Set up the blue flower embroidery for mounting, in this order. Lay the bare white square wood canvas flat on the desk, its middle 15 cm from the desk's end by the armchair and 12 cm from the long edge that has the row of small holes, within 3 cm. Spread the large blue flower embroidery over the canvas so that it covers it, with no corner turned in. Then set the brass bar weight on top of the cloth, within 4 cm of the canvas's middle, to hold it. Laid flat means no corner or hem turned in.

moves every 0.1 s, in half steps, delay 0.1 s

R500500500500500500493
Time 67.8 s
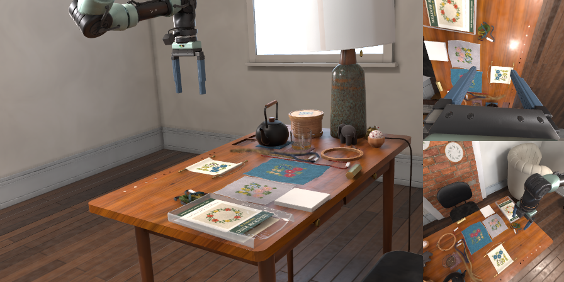C515 R479555606500600500422500562080e426496552

R515498492504504502500
R539492477510510507484
R561488464517518511500
R577486454520522513489
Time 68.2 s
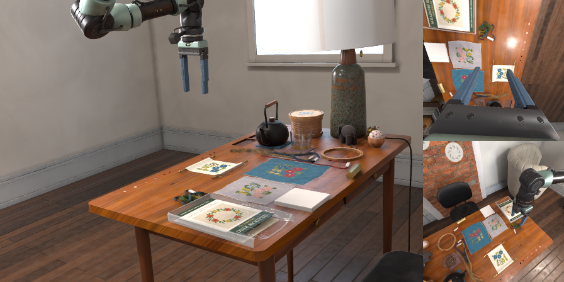C515 R487554602496600508427492568062e429497553

R583484450522524514500
R586482450524524514488
R586482450522524514500
R587482448522524514489
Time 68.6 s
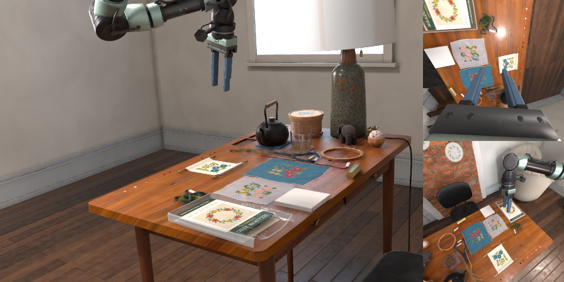C515 R506550590488596526442472577039e440499559

R587482448522524514500e587502535
R588482450522524514488
R587482452524524514500e609474546
R589482449523526516492e629432568
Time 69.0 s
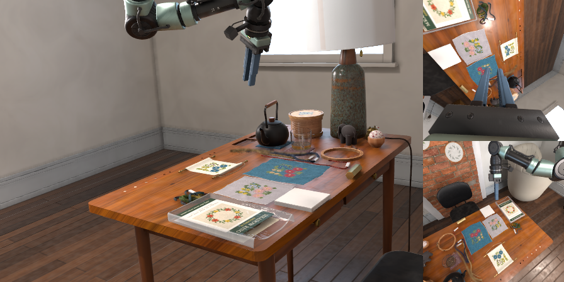C515 R525546579485588546461452579016e461497567

R588482450522526514500e646410561
R589482449520524513493e652416528
R577482454517520511500e632438497
R559486463513516509500e597458482
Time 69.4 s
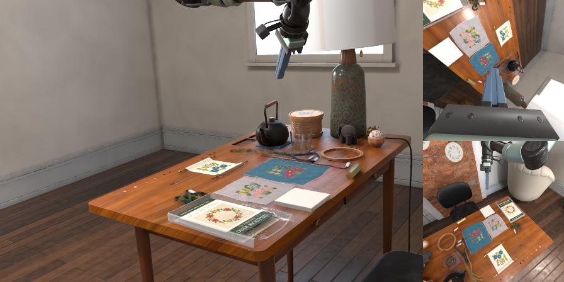C515 R543542568485577562480436574000e493480573

R536492478509512505500e557476484
R513498491
R503500499
hold
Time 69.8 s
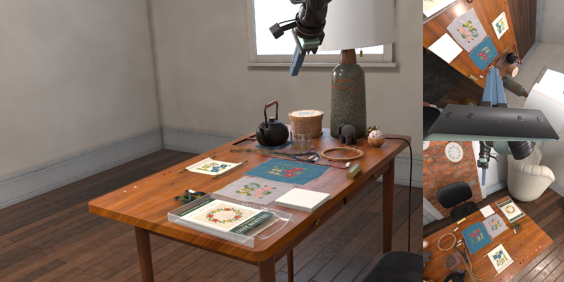C515 R548541565487574566485433573000e501477571

hold
R501502498
R500508500e501508498
R500516500e500516500
R500524500e500524500
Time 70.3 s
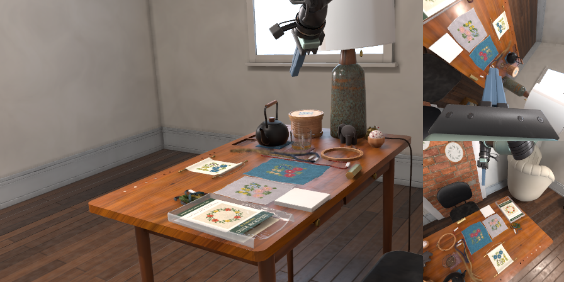C515 R548542565487574566485433573000e501479571

R500532500e500532500
R500540500e500538500
R500544500e501542498
R500548500e501544498
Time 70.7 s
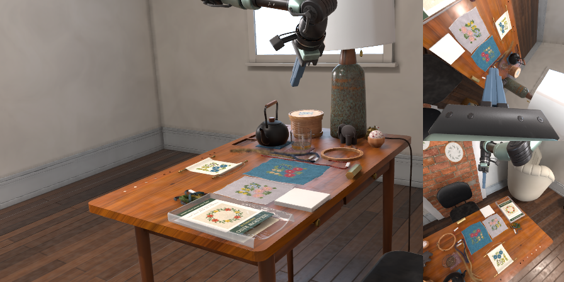C515 R548550565487574566485433573000e501487571

R500546500e500544500
R499542502e500544500
R499542502e500544500
R500542500e500544500
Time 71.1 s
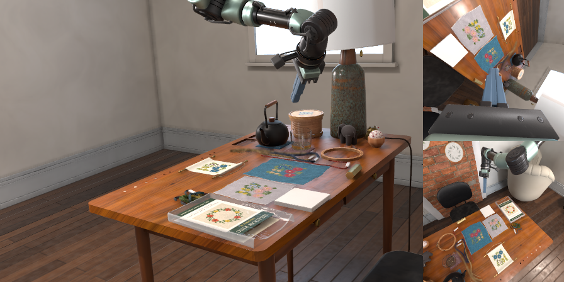C515 R548560565487574566485433573000e500497571

R500546500e501544498
R500542500e501542498
R500538500e500538500
R500536500e502538501
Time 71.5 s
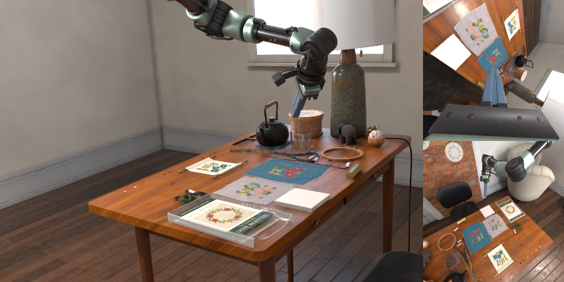C515 R548570565487574566485433573000e500506571

R500540500e502540501
R500544500e501544498
R500542500e501542498
R500540500e501540498
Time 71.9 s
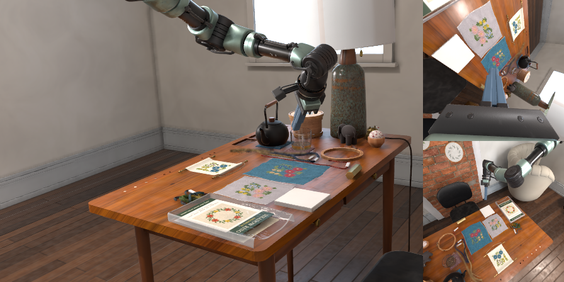C515 R548579565487574566485433573000e500515571

R500540500e501540498
R500538500e500540500
R500540500e500540500
R500538500e500538500
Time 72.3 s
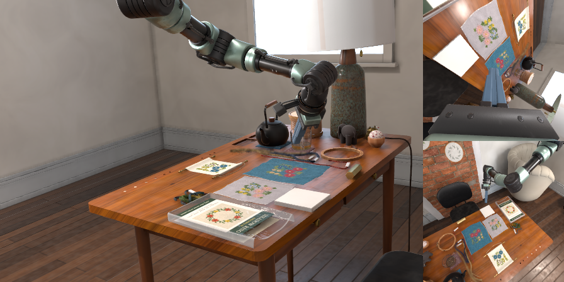C515 R548588565487574566485433573000e500524571

R500536500e502538501
R500540500e502540501
R500542500e500542500
R500540500e501542498
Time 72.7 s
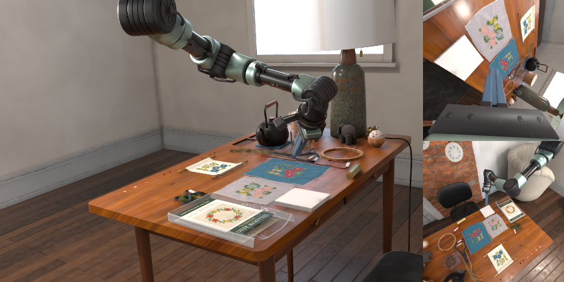C515 R548597565487574566485433573000e501533571

R500540500e501540498
R500540500e501540498
R500538500e500538500
R500536500e500538500
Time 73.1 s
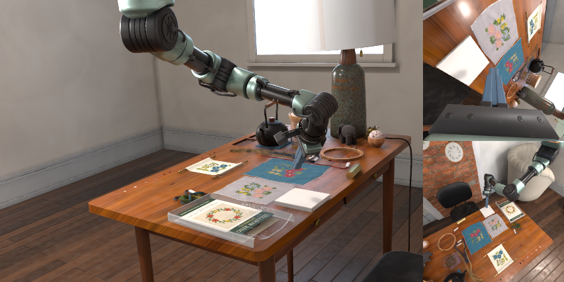C515 R548606565487574566485433573000e500542571

R500536500e500538500
R500536500e502538501
R500532500e501536503
R500524500e501530503
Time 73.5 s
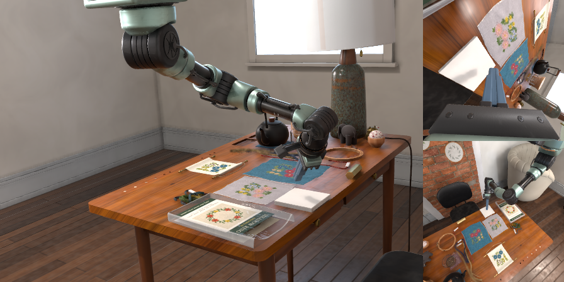C515 R548614565487574566485433573000e501550571

R500516500e500520500
hold
hold
hold
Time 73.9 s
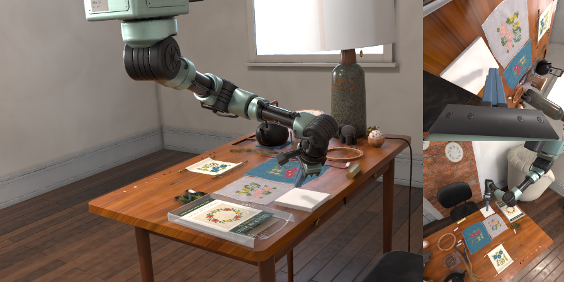C515 R548616565487574566485433573000e501552571

hold
R503518490506502501500e522500489
R505534480512504504500e541498476
R505536485510502503500e539494477
R504528493504500500500e528490485
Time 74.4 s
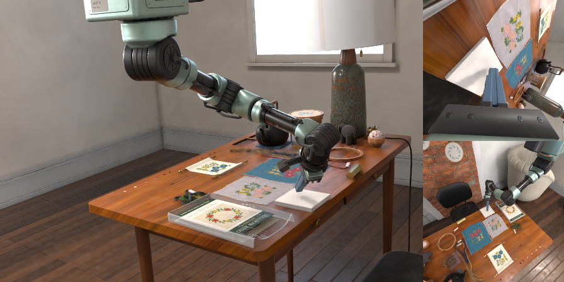C515 R549621562487570570488429569000e507552568

R501516498e514492494
hold
hold
R511508492e513494493
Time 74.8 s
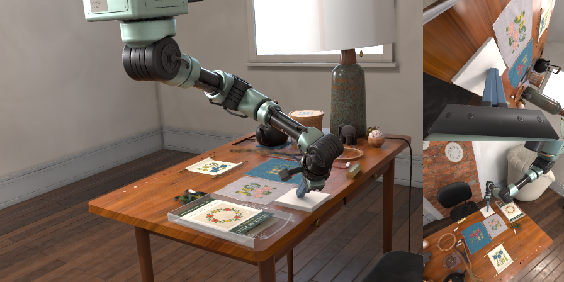C515 R549623562487569572487427567000e509550567

R522506482e528484485
R527506478e538476479
R527506478e537478476
R527506478e535480475
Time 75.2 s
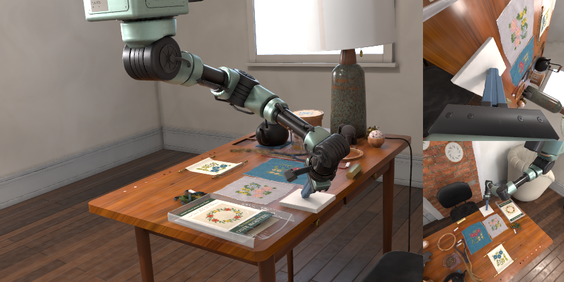C515 R553622559487569572487427567000e516546562

R524506479e530482477
R513506487e515490488
R505506494
hold
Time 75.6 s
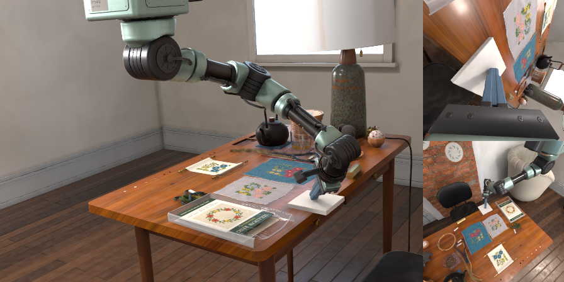C515 R557622556487569571487427568000e520543559

hold
R502490496
R504476493500502500517e508476502
R516472481510502503500e535466471
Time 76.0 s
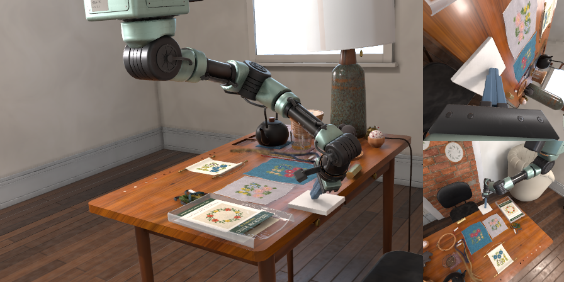C515 R557620555488569571488427568000e521541559

R533476461519502503537e558478431
R544476448525502504500e558496408
R544478444527504505519e554502393
R536502451529506506500e539520388
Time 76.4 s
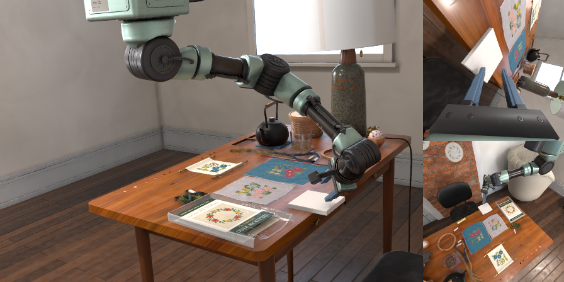C515 R566615545487555583492416554048e533538540

R528526463527506505500
R512548481523506503500
R494554499517506502500
R475538510509504500500
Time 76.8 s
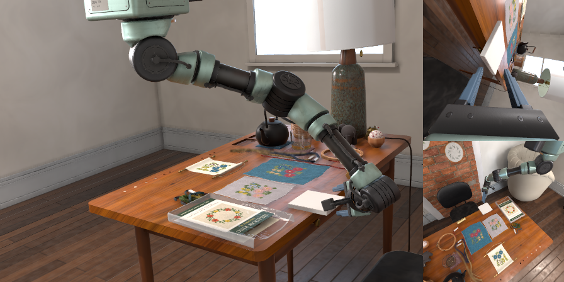C515 R568623540489539592496408539048e534549522

R461518516504502500500
R457506519
R462504517e496492534
R477502511
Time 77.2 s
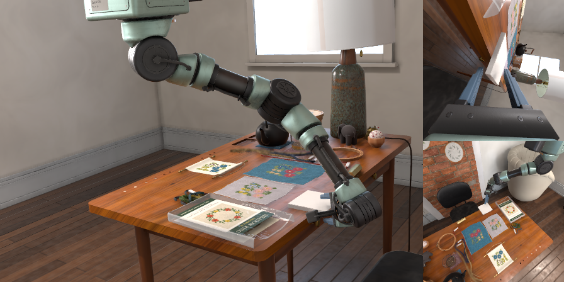C515 R560626544491537592496407537048e533550528

hold
hold
R500500500500500500474
hold
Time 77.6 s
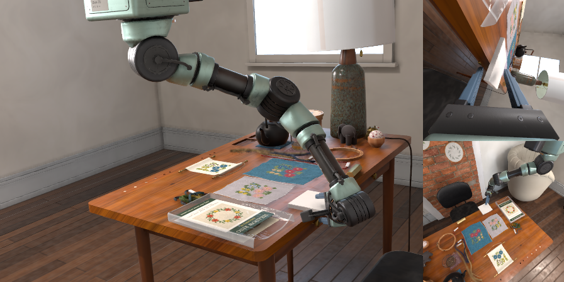C515 R559626544490537592496407537047e533550529

hold
hold
R501498498500500500490
R501490498
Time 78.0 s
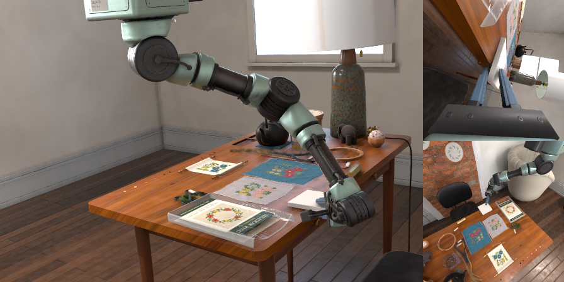C515 R559625544490536593496407536022e533550529

R500480500496500500490
R501464498496500500490
R501452498496500500490e510458525
R497442501496500500492e512444524
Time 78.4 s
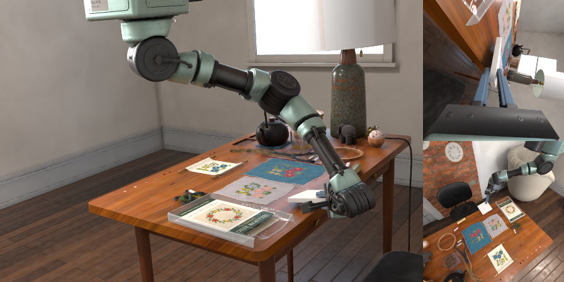C515 R559617544490536593496407536013e534544532

R494438504494500499493e511432526
R487444509494498499494e504438531
R478454516494494499494e498448535
R471466521494492499495e494452533
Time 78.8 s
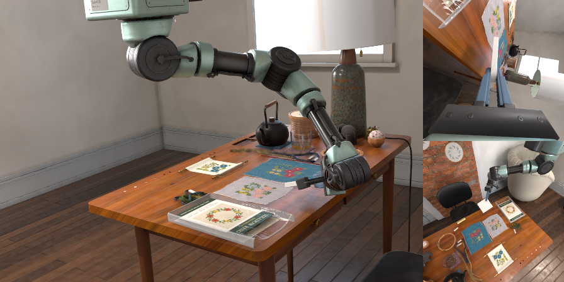C515 R556605546489540591495408540011e535531539

R468476524494492499500e494454529
R478488516e496470516
hold
hold
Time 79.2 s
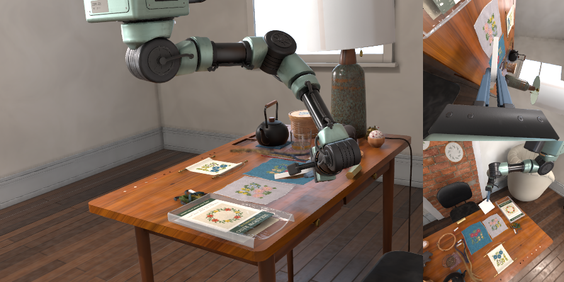C515 R551602550486543589493410542011e534525543

hold
hold
hold
R477496515500488500500e499480506
R455490531498476499500e488472523
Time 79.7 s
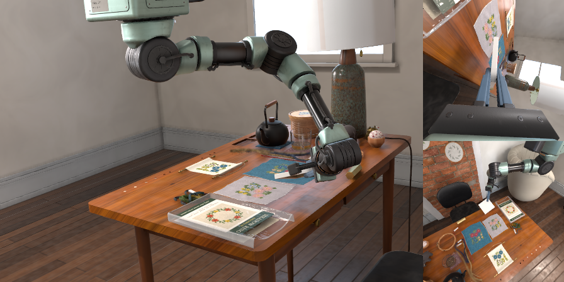C515 R550602551483543589492410542011e534523543

R441486542496468498500e479476545
R434488545496466498500e471482557
R432488546498464499500
R432484546498464499500
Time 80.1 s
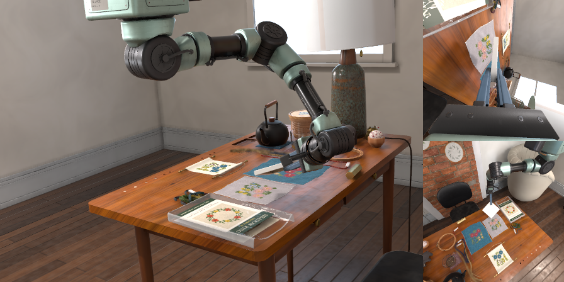C515 R536599561462545581480411541011e528519555

R428486544498464499500e456478556
R426490543498464499500e453478552
R425492542498464499500e449486552
R423494542497464501500e445488551
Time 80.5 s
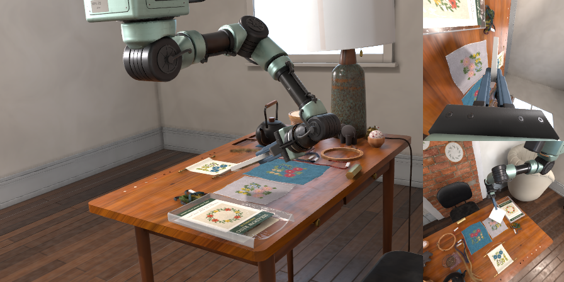C515 R519596571442547566468412535011e517515567

R419498540500466500500e442490547
R417500539500466500500e437486544
R414502537500464500500e434486541
R413504534500464500500
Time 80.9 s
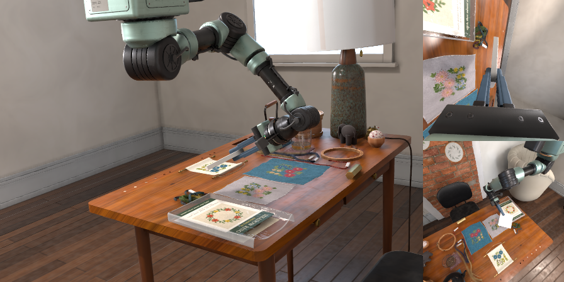C515 R501597580426548548460412526011e504512577

R411506533500464500500
R409508534499464502500
R407508533499466502500
R407510533500466500500
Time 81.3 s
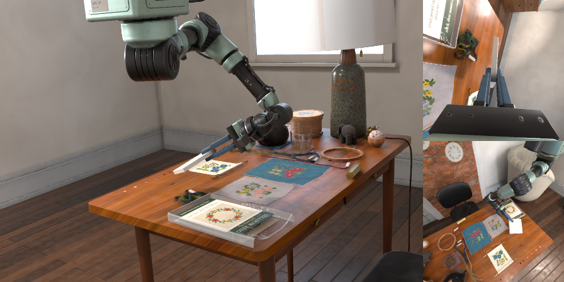C515 R481598587416548526455412514011e487511585

R407512533502466501500
R408512532502466501500
R408512532500466500500
R413514530500466500500
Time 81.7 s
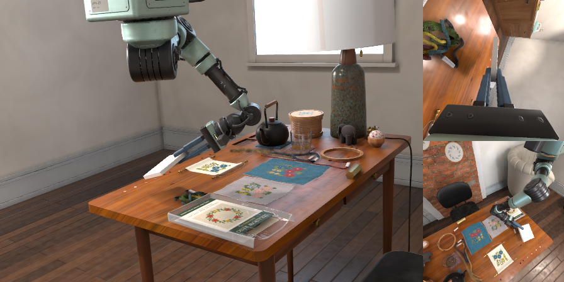C515 R460601595412547502453412501011e469512588

R435526523500474500500
R459538515499486502500e463542502
R483540507501494503500e474552503
R497538501
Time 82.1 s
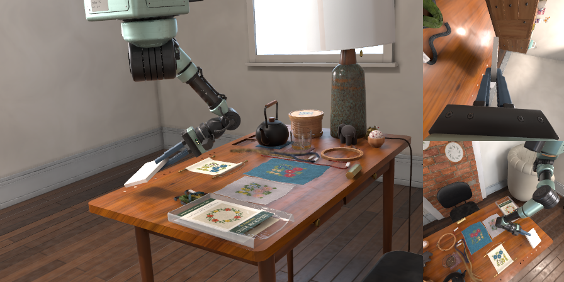C515 R450608598412547490454412495011e461520588

R500522500
hold
hold
hold
R500500500500500500510
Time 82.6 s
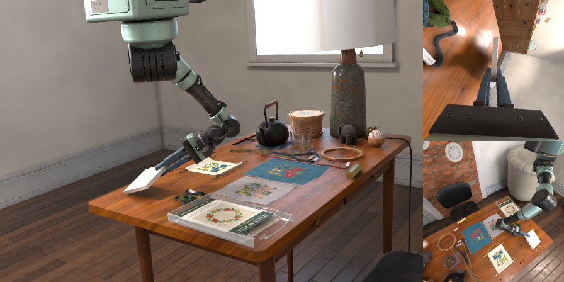C515 R450611598412547490454412495011e461523588

R500500500500500500509
hold
hold
R503508499501500494512
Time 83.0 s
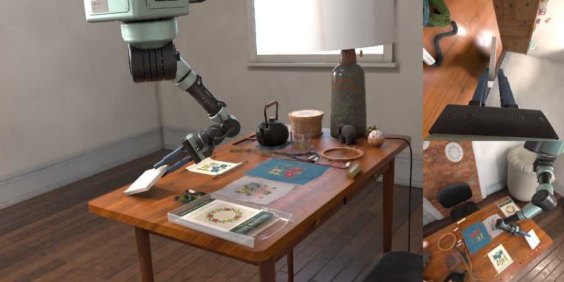C515 R450611599412547490454412495020e461523588

R504524500502500483500
R508536502503500472519e455506495
R514542503504500466500e436512490
R528534503505500464504e441508488
